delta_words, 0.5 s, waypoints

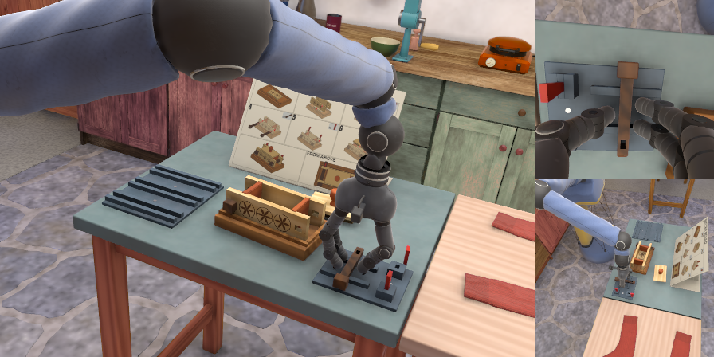R 205 613 881, -5 100 2, -90 -5 44, 24, tips 0 -24 177, 15 23 178, -15 22 178. Base. Camera 652, 3 45 89, 100 -7 0

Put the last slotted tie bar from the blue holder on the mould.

R up 6 near 2 open 7t500497500i500504500m500503500 B500500500
